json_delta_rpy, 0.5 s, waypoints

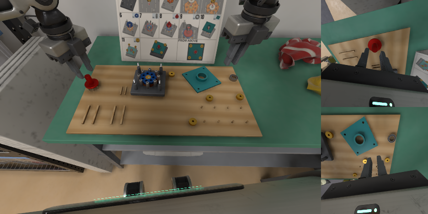R 439 -267 127, 0 1 -100, 10 -99 -1, 15. L 484 208 90, 0 0 -100, 85 -53 0, 32. Base. Head -6 56. Camera 111 -8 390, 56 -6 -83, -11 -99 0

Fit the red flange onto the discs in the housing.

{"right": {"position": {"x": 0.3, "y": -16.1, "z": 0.0}, "rotation": {"roll": -0.3, "pitch": 0.1, "yaw": 0.0}}, "left": {"position": {"x": 0.1, "y": 0.0, "z": -0.1}, "rotation": {"roll": 0.4, "pitch": 0.2, "yaw": 0.0}}, "base": {"forward": -0.1, "left": 0.0, "turn_left": 0.0}}
